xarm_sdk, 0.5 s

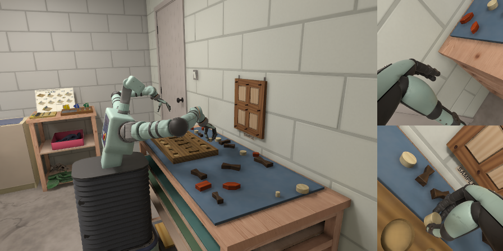R 568 -255 90, 1 -1 -100, 100 0 1, 16, tips 13 25 104, 18 54 105, 3 52 105. L 498 459 145, -1 -1 -100, -97 25 0, 81, tips 13 10 103, 18 -89 104, 3 -90 105. Base. Camera -101 -1505 568, 37 89 -27, 92 -40 -3
right.set_servo_cartesian([567.8, -255.3, 90.0, 179.6, 0.4, 90.1])
right.set_gripper_position(166)
right.move_thumb(13.0, 24.7, 104.3)
right.move_index(17.5, 54.3, 105.2)
right.move_middle(3.4, 51.8, 105.1)
left.set_servo_cartesian([497.8, 458.8, 145.4, 179.8, -0.4, -104.7])
left.set_gripper_position(850)
left.move_thumb(12.7, 10.4, 103.3)
left.move_index(17.8, -89.1, 104.3)
left.move_middle(3.4, -89.5, 105.2)
base.move(0.0, 0.0, 0.0)

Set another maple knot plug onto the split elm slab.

right.set_servo_cartesian([543.9, -161.0, 81.8, 179.7, 0.2, 90.2])
right.set_gripper_position(6)
right.move_thumb(14.0, 35.2, 101.3)
right.move_index(17.5, 47.3, 103.0)
right.move_middle(4.0, 48.9, 104.1)
left.set_servo_cartesian([497.9, 459.1, 145.1, 179.8, -0.4, -104.7])
